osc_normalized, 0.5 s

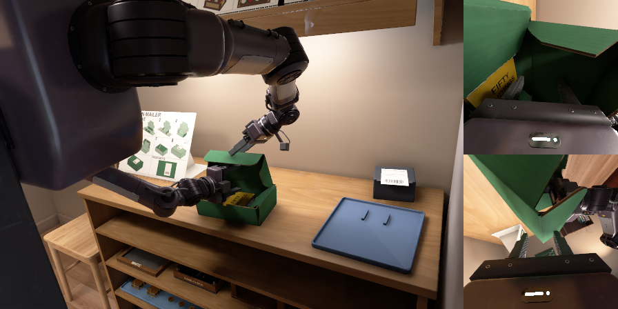R 599 -17 999, -23 77 -60, -95 -3 32, 52. L 593 -8 903, 95 -23 -20, 19 -4 98, 70. Base. Camera -259 -533 1368, 79 50 -35, 49 -86 -12

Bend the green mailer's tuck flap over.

[-0.013, 0.000, -0.026, 0.005, -0.078, -0.001, 0.40, -0.001, -0.003, 0.000, -0.005, -0.005, -0.004, 0.45, 0.000, 0.000, 0.000]
